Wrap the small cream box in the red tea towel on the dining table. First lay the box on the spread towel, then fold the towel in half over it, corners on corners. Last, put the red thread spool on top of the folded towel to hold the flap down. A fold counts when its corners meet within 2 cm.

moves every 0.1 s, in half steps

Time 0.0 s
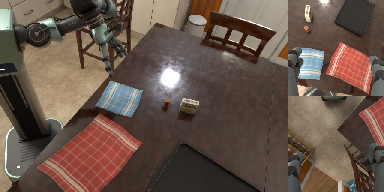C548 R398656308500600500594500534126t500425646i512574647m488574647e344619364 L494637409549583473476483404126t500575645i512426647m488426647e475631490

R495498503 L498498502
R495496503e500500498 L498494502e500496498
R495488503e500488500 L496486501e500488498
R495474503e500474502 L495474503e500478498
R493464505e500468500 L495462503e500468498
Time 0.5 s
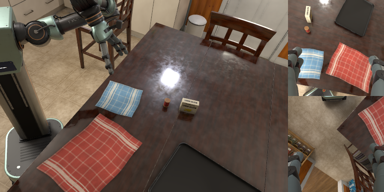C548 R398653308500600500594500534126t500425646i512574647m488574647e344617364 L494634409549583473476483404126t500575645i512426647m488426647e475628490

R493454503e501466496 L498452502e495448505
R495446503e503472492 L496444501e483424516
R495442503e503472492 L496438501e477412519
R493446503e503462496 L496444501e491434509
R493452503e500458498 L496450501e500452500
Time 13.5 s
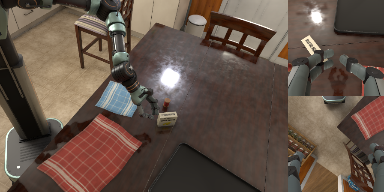C548 R397608308500600500594500534126t500425646i512574647m488574647e345572363 L535696395562572468447507415013t500517645i512487646m488487646e477623484

hold
hold
L507496509498486498500t500504500i500495500m500495500
L512496512497474495500t500512500i500486500m500487500
L516498513495468495500t500520500i500479500m500479500
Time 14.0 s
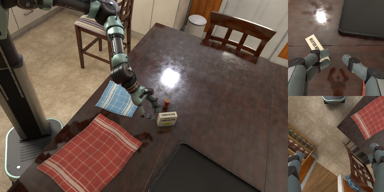C548 R398608308500600500594500534126t500425646i512574647m488574647e344572364 L537696397566570474457507410029t500524646i512478646m488478646e475628484

L518498513495466495500t500519500i500480500m500480500
L520498513497464495500
L520498513497464495500
L520498513495464495500
L518498513495466495500
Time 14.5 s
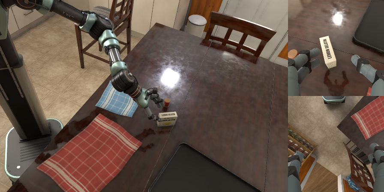C548 R398608308500600500594500534126t500425646i512574647m488574647e344572364 L544696400574567493488504401061t500540646i512461646m488461646e469645478

L518498513495466495500
L520498513497466495500
L520498513497466495500
L517496511497470495500
L509496507497480495500
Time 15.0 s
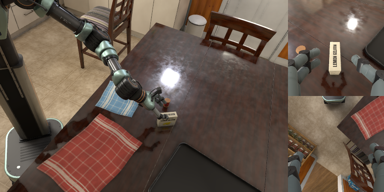C548 R398608308500600500594500534126t500425646i512574647m488574647e344572364 L549697403575565512516500401062t500540646i512461646m488461646e465654466

hold
hold
hold
hold
hold
L498498500
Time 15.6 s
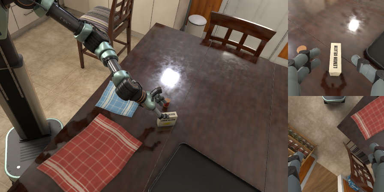C548 R398608308500600500594500534126t500425646i512574647m488574647e344571364 L549697403575564513517500402062t500540646i512461646m488461646e465654465

hold
hold
hold
L505514505t500499500i500501500m500501500
L511532506t500495499i500504500m500504500
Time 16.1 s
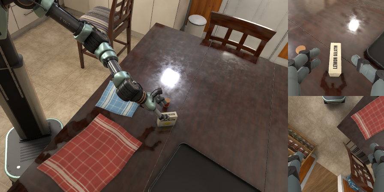C548 R398608308500600500594500534126t500425646i512574647m488574647e344572364 L550699404575564513517500402061t500539646i512461646m488461646e464655464

L515546506500498500500t500497500i500503500m500503500
L517548507t500496500i500503500m500503500
L515544506t500490498i500508499m500508499
L511536506t500497500i500502500m500502500
L507530505t500492499i500507500m500507500
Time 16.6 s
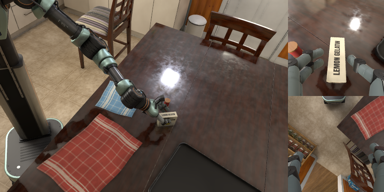C548 R398608308500600500594500534126t500425646i512574647m488574647e344572364 L555711405575564514518500402046t500531645i512468646m488468646e462658459

L506524503t500504501i500498501m500498501
L502512502t500504501
L498504502
hold
Lt500495500i500505500m500505500
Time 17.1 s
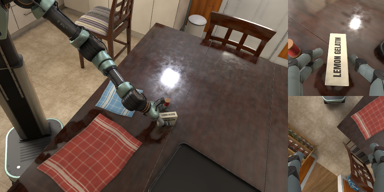C548 R398608308500600500594500534126t500425646i512574647m488574647e344571364 L555714405575564514518500402051t500534646i512466647m488466647e461659457

Lt500488500i500512500m500512500
Lt500488500i500512500m500512500
Lt500488500i500512500m500513500
Lt500497499i500502499m500502499
Lt500495498i500503499m500503499
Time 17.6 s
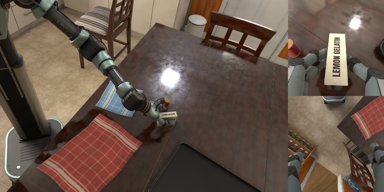C548 R398608308500600500594500534126t500425646i512574647m488574647e344571364 L555714405575564514518500402028t500523646i512478647m488478647e461659457

Lt500489495i500507497m500507497
Lt500486495i500510497m500510497
hold
Lt500487496i500511497m500512497
Li500512497
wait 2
L494472501500506500500
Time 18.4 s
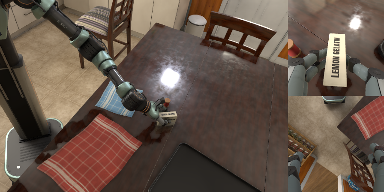C548 R398608308500600500594500534126t500425646i512574647m488574647e344571364 L555714405575564514518500402025t500521645i512479646m488479647e461659457

L488450500500512500500
L476438496500518500500
L459442490500524500500
L436460480500528500500
L419482473500530500500
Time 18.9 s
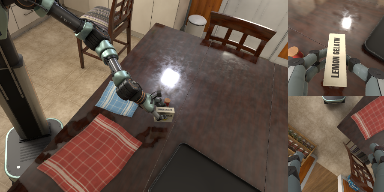C548 R398608308500600500594500534126t500425646i512574647m488574647e344571364 L548702402576564501501500400025t500521645i512479646m488480647e464653471

L410496470500532500500
L410500470500532500500
L408502469500532500500
L408502467500532500500
L408502467500532500500
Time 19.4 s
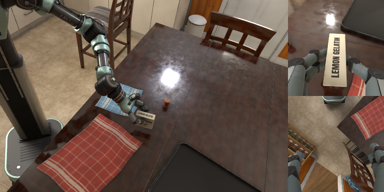C548 R398608308500600500594500534126t500425646i512574647m488574647e344572364 L525703393574564479473500404025t500521645i512479646m488480647e461653481

L408500469498532500500
L408500469498532500500
L408502467500532500500
L408502467500532500500
L410502468500532500500
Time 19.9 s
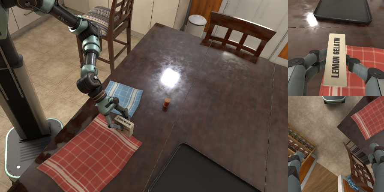C548 R398608308500600500594500534126t500425646i512574647m488574647e345572364 L501704383565564459447500415025t500521645i512479646m488480647e452659486

L419504471500528500500
L431506475500524500500
L450512484500516500500
L469518491500510502500
L486522498
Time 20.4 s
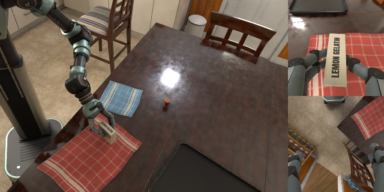C548 R397608308500600500594500534126t500425646i512574647m488574647e345572364 L486707377556564448432500426025t500521645i512479646m488480647e442667486

L494524501500502500500
L498524502
L498522502
L498512502
hold
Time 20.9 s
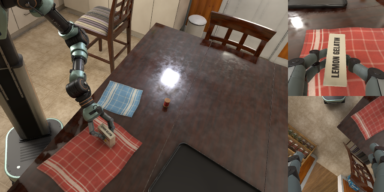C548 R398608308500600500594500534126t500425646i512574647m488574647e345572364 L486713377556564448432500427025t500521645i512479646m488480647e437669486

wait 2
Lt500493498i500505498m500505498
Lt500501500i500501500m500501500
Lt500501500i500498500m500498500
Lt500503500i500497500m500497500
Lt500503500i500496500m500496500
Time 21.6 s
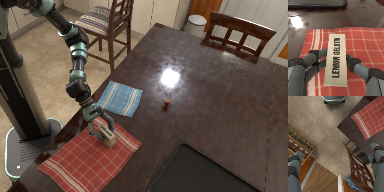C548 R398608308500600500594500534126t500425646i512574647m488574647e345572364 L486713377556564448432500427029t500524645i512478647m488478647e437669486

Lt500508500i500492500m500492500
hold
Lm500494500
Li500497500
Lt500501500
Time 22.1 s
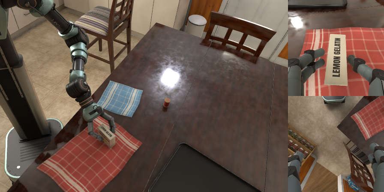C548 R398608308500600500594500534126t500425646i512574647m488574647e345572364 L486713377556564448432500427045t500531645i512470647m488470647e437669486

L493486507t500508500i500492500m500492500
L484462514t500516500i500484500m500484500
L477440521t500523500i500477500m500477500
L474428526500502500500t500523500i500473500m500473500
L478432527508506501500t500519500i500477499m500478499
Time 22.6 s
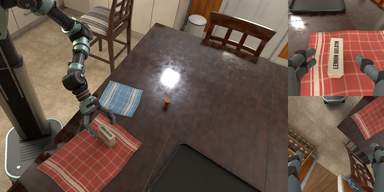C548 R397608308500600500594500534126t500425646i512574647m488574647e345572364 L482703381556564447431500427087t500552646i512448647m488448648e444663491

L488446522520510503500t500514500i500486499m500486499
L500468516530514505500t500511499
L506484511534518505500i500498500
L509492507534522505500t500503500
L509496509531522507500t500499500
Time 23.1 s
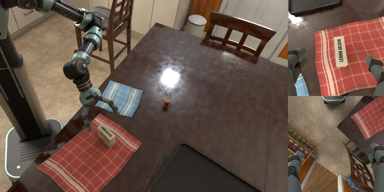C548 R398608308500600500594500534126t500425646i512574647m488574647e345572364 L482696385546578457422513439117t500568645i512434646m488434647e462648489

L508496511529522509500t500499500
L508494511529522511500t500499500
L508494511526524512500
L509496509524526514500
L508496511524526514500
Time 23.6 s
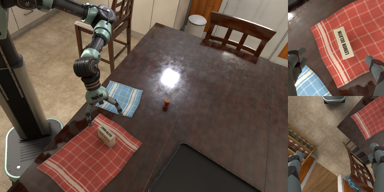C548 R398608308500600500594500534126t500425646i512574647m488574647e345572364 L484696387530591470409517461116t500567645i512434647m488434647e471637484

L508496511522526516500
L506496511520528517500
L506496511515530519500
L506496511513530520500
L509496509509530522500
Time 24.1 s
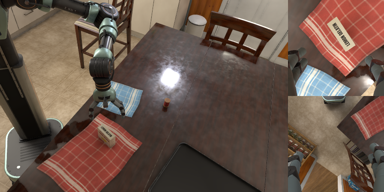C548 R398608308500600500594500534126t500425646i512574647m488574647e344572364 L486696390509598481401506488116t500567645i512434647m488434647e475633481

L507498507505530523500
L509498507503530523500
L507498507498530524500
L507496507494530523500
L507498505488530522500
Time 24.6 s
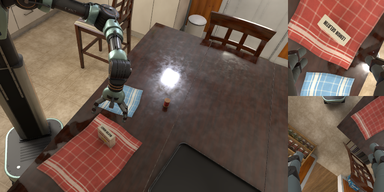C548 R398608308500600500594500534126t500425646i512574647m488574647e344572364 L488696391483597482402485514116t500567645i512434647m488434647e475633478

L510498504485528520500
L510498504481528519500
L510498502479526519500
L510498502475524516500
L508498501472520514500
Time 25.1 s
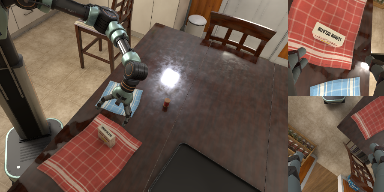C548 R398608308500600500594500534126t500425646i512574647m488574647e344572364 L491696391461588473412474541116t500567645i512434647m488434647e475635476

L510498500470520511500
L512500500468518511500
L512500498466516509500
L512500498465514507500
L512502498463512504500
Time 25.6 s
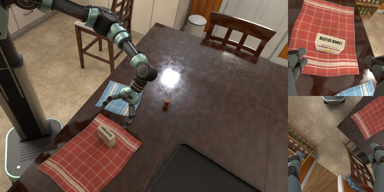C548 R398608308500600500594500534126t500425646i512574647m488574647e344572364 L495696390448573456422481560116t500567645i512434647m488434647e474637476

L512502500463510502500
L512502500465510501500
L512502500468508499500
L506500499478504499500
L500500500488502500500
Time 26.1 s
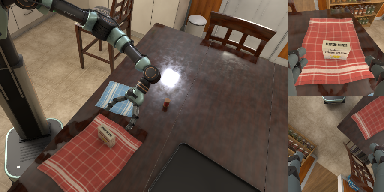C548 R398608308500600500594500534126t500425646i512574647m488574647e344572364 L498697389444558441427499568116t500567645i512434647m488434647e472641474

L498498502
hold
hold
L485518492
L475540480
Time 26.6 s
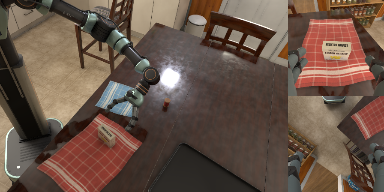C548 R398608308500600500594500534126t500425646i512574647m488574647e344572364 L497700387443557440427500569116t500567645i512434647m488434647e472643473

L464558468
L465560466
L466550468
L469536475
L473524480
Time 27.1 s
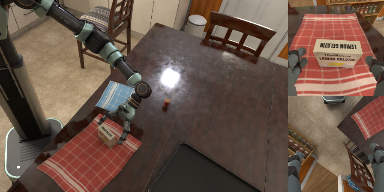C548 R398608308500600500594500534126t500425646i512574647m488574647e344572364 L489713379443557440427500569116t500567645i512434647m488434647e465653465

L475520480
L484510487
hold
hold
L498498502t500496500i500504500m500504500
Lt500488500i500512500m500512500
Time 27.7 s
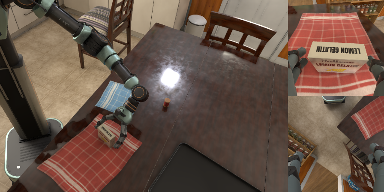C548 R398608308500600500594500534126t500425646i512574647m488574647e344572364 L487715377444557440427500569115t500567645i512435647m488435647e464656462

Li500512500m500512500
Lt500491500i500512500m500512500
Lt500495500i500512500m500512500
Lt500495500i500512500m500512500
Lt500494500i500505500m500505500
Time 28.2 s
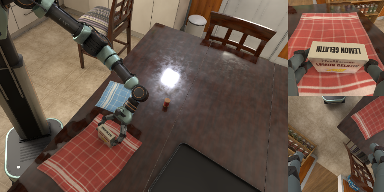C548 R398608308500600500594500534126t500425646i512574647m488574647e344572364 L487715377444557440427500569084t500554646i512453647m488453647e464656462

Li500505500m500500499
Lt500498501m500504500
Lt500493501i500509500m500510500
Lt500486500i500513499m500514499
Lt500486500
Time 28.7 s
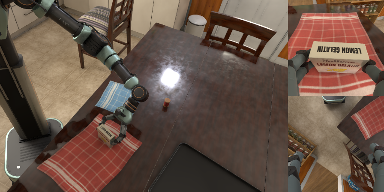C548 R398608308500600500594500534126t500425646i512574647m488574647e344572364 L487715377444557440427500569080t500553646i512455647m488455646e464656462

Lt500482499i500515499m500515499
Li500515499m500515499
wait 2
L498488502
L496478501
L489466494505500497500
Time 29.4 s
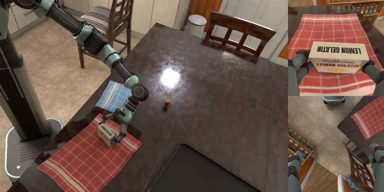C548 R398608308500600500594500534126t500425646i512574647m488574647e344572364 L487713376444557440427500569079t500552645i512456647m488456646e464655463

L482458487507500493500
L476444482508504485500
L478442484508510477500
L485456490506516473500
L492478497505520470500
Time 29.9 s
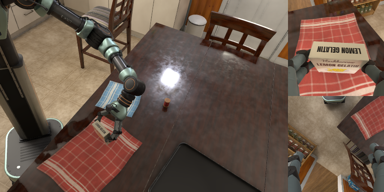C548 R397608308500600500594500534126t500425646i512574647m488574647e344571364 L483702373451571449434507575079t500552645i512456647m488456646e467651468

L498494502503522470500
L500500502501524470500
L499500504501524470500
L499500504501522468500
L499500506503522468500
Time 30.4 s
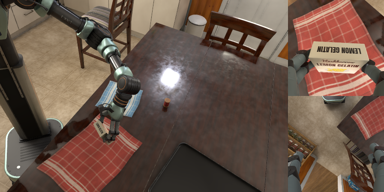C548 R398608308500600500594500534126t500425646i512574647m488574647e344572364 L484703373463584459454522586079t500552645i512456647m488456646e467651467

L497500506503522468500
L497500504503522468500
L499502504503522470500
L499502504503524470500
L497500506503524468500
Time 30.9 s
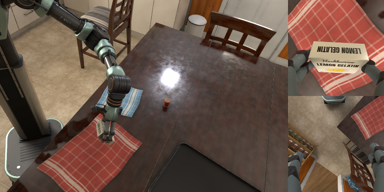C548 R398608308500600500594500534126t500425646i512574647m488574647e344571364 L485705374480593468480528594079t500552645i512456647m488456646e466653467

L497500506501522468500
L497502506501522470500
L497502506503522468500
L497502504503522468500
L499502504503522470500
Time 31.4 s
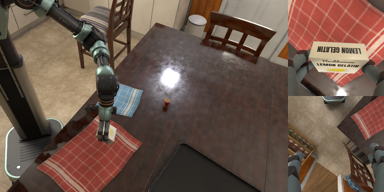C548 R398608308500600500594500534126t500425646i512574647m488574647e344572364 L485706375501596472507528596079t500552645i512456647m488456646e462656468

L499502506503522470500
L499502506503522468500
L497502506501524468500
L497502506501524470500
L497502506503522468500
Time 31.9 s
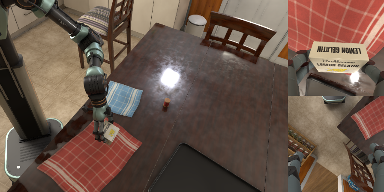C548 R398608308500600500594500534126t500425646i512574647m488574647e345572364 L486708376521593471534520592079t500552645i512456647m488456646e457661470

L497504506503520468500
L497504506503522468500
L499504508503524468500
L499504506501522470500
L497512504500518474500
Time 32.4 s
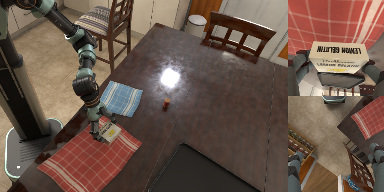C548 R398608308500600500594500534126t500425646i512574647m488574647e345572364 L487709377540585467555506583079t500552645i512456647m488456646e450666474

L495522503501516478500
L494528499502510486500
L492530499501506492500
L492528497
L492528497
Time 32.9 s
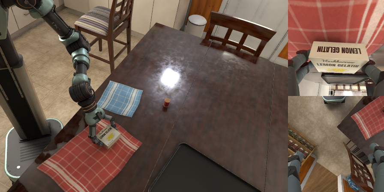C548 R398608308500600500594500534126t500425646i512574647m488574647e345572364 L486717376546582466561500580079t500552645i512456647m488456646e441671475

L494528497
L494526497
L494516499
hold
hold
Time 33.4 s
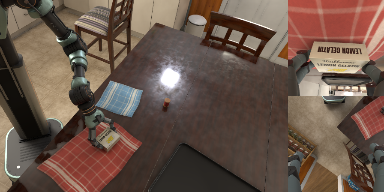C548 R397608308500600500594500534126t500425646i512574647m488574647e345572364 L486721376546581464561501580078t500552645i512457646m488457647e438673473

hold
L497500504t500478499i500516498m500517498
L497494504t500479500i500515499m500516499
Lt500493500i500505500m500505500
L498494502t500501500i500499500m500499500
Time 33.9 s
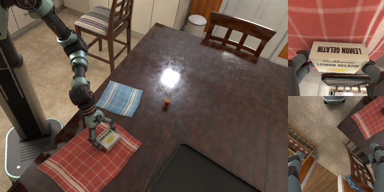C548 R398608308500600500594500534126t500425646i512574647m488574647e345572364 L486721376545582465561500580079t500552645i512456647m488456647e438673473

Lt500503500i500498500m500498500
L496494501t500504500i500497500m500497500
Lt500504500i500497500m500496500
Lt500509500i500488500m500488500
Lt500504500i500489500m500490500
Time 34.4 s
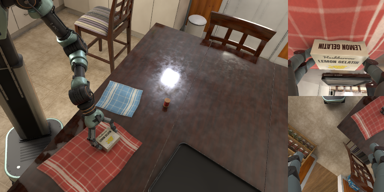C548 R398608308500600500594500534126t500425646i512574647m488574647e345572364 L485720376546582465561500580095t500560645i512448647m488448647e438673473

Lt500501500i500492500
Lt500497500
hold
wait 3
R493494503e500500498 L498492502
R493482503e500488498 L498480502e500482498
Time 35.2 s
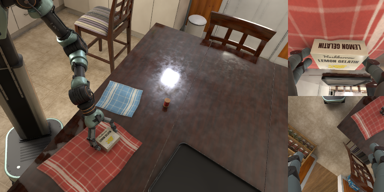C548 R398607308500600500594500534126t500425646i512574647m488574647e345571364 L485720376546582465561500580098t500559645i512443647m488444647e438673473

R493464505e501474496 L498462502e500466498
R493450505e501472494 L498450502e502456498
R493444505e501470494 L498442502e505452497
R495448505e501462496 L498444502e503452496
R495458503e500452500 L498456502e497456495
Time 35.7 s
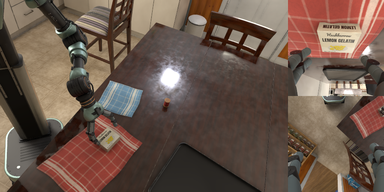C548 R398595308500600500594500534126t500425646i512574647m488574647e345563363 L485707376546582465561500580098t500559645i512443647m488444647e439662473

R495474503e499452504 L498474502e495468495
hold
hold
hold
hold
